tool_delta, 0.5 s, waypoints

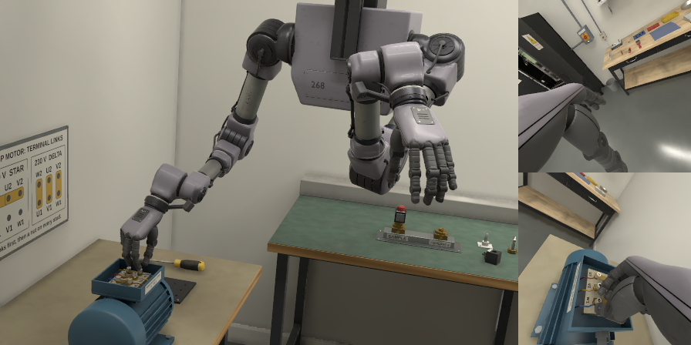R -250 657 1515, -1 100 1, -60 0 -80, 13, tips 15 33 125, 22 61 125, 5 61 125, -11 40 66, -27 38 59. L 271 284 1053, 0 100 0, -24 0 97, 96, tips 15 12 123, 26 -105 124, 5 -106 125, -16 -106 122, -40 -102 103. Base. Camera 883, 2 26 97, 100 -7 0

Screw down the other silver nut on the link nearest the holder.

R497502500500501386500t500500500i500500500m500500500r500500500l500500499 L500500500 B500500500
